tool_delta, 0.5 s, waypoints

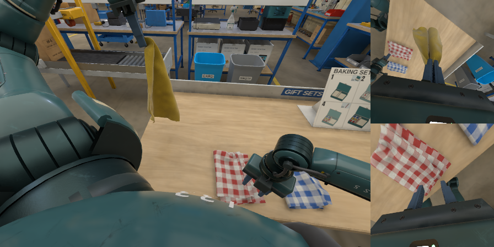R 219 459 164, -3 100 2, 76 4 -65, 42. L -120 113 425, 18 98 12, -18 -9 98, 3. Base. Head 41 46. Camera 553, 0 72 70, 100 0 0

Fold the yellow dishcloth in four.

R500500500500500500500 L500500500500500500497 B500500500
